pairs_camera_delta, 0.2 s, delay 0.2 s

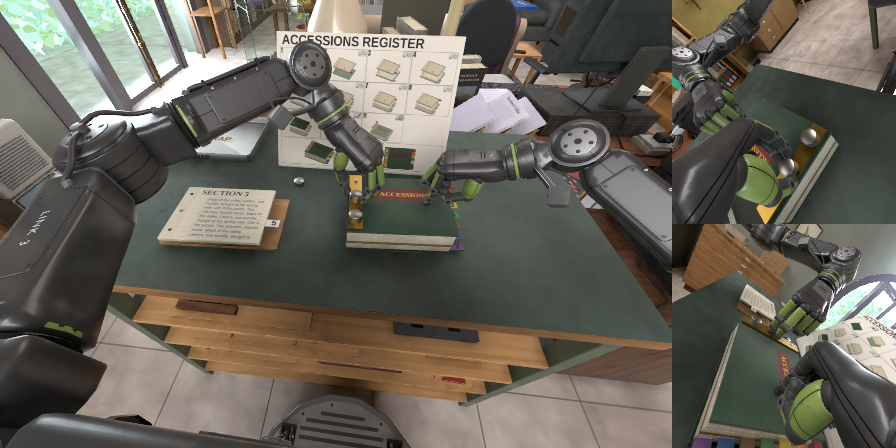R 185 -45 524, -34 53 78, -89 -46 -7, 0, tips 21 44 80, 17 50 125, 6 44 75, -10 40 66, -20 34 61. L 37 -62 520, -1 66 75, -88 -36 31, 18, tips 15 -32 124, 24 -65 125, 6 -65 125, -10 -40 65, -21 -39 58. Base. Head 7 49. Camera 433, 0 -66 -75

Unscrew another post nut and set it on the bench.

R: position x=+0 y=+8 z=+8 rotation rx=-0.6 ry=+0.7 rz=-0.7 thumb thumb_x=+0 thumb_y=+0 thumb_z=+0 index index_x=+0 index_y=-2 index_z=+0 middle middle_x=+0 middle_y=-1 middle_z=-1 ring ring_x=+0 ring_y=+0 ring_z=+0 little little_x=+0 little_y=+0 little_z=+0 | L: position x=+0 y=+2 z=-1 rotation rx=+0.4 ry=-28.7 rz=-33.4 grip=-16 thumb thumb_x=+2 thumb_y=-15 thumb_z=-5 index index_x=-2 index_y=+9 index_z=-2 middle middle_x=+0 middle_y=+8 middle_z=-3 ring ring_x=+0 ring_y=+0 ring_z=-4 little little_x=+1 little_y=-1 little_z=-3 | base forward=+0 left=+0 turn_left=+0.0
